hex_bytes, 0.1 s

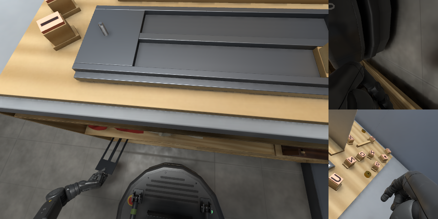R 402 30 60, -4 98 20, -10 -20 97, 25, tips 15 19 125, 15 74 125, 6 43 74, -10 40 66, -22 39 60. L -402 822 -74, 20 54 81, -87 -27 40, 0, tips -3 -56 116, 19 -35 119, 9 -55 127, -10 -43 56, -22 -42 51. Base. Head 7 42. Camera 1006, -5 94 33, 100 6 0

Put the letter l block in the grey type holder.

800800800800800800BCF8008008008008008008008008008008008008008008008097FD7EF800800800FF8800800800800800800800800800800800800800800800800800800800800
